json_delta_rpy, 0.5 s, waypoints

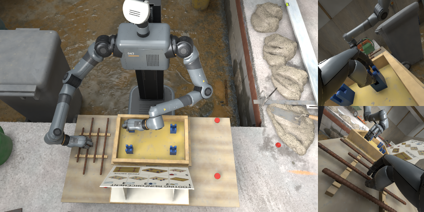R 526 -346 202, 0 26 -97, 0 97 26, 15, tips 17 31 124, 25 62 125, 6 63 125, -13 40 66. L 422 -92 245, -9 -38 -92, -4 92 -38, 24, tips 16 -27 123, 25 -67 125, 6 -68 125, -13 -41 59. Base. Camera 966 121 1609, -45 -2 -89, -3 100 -1

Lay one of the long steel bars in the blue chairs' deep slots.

{"right": {"position": {"x": 0.0, "y": -0.1, "z": -5.9}, "rotation": {"roll": -0.1, "pitch": -0.1, "yaw": 0.0}, "grip": 0.00, "thumb": {"thumb_x": 0.0, "thumb_y": 6.4, "thumb_z": 0.0}, "index": {"index_x": -0.8, "index_y": -7.4, "index_z": -0.2}, "middle": {"middle_x": 0.0, "middle_y": -8.2, "middle_z": 0.0}, "ring": {"ring_x": 0.0, "ring_y": 0.0, "ring_z": 0.1}}, "left": {"position": {"x": 0.2, "y": 0.5, "z": -0.1}, "rotation": {"roll": -0.1, "pitch": -0.1, "yaw": 0.0}, "grip": 0.84, "thumb": {"thumb_x": 1.3, "thumb_y": 37.7, "thumb_z": -2.0}, "index": {"index_x": 1.5, "index_y": -21.0, "index_z": 0.0}, "middle": {"middle_x": 0.0, "middle_y": -20.0, "middle_z": 0.0}, "ring": {"ring_x": 0.1, "ring_y": 1.1, "ring_z": 6.7}}, "base": {"forward": 0.1, "left": 0.0, "turn_left": 0.0}}
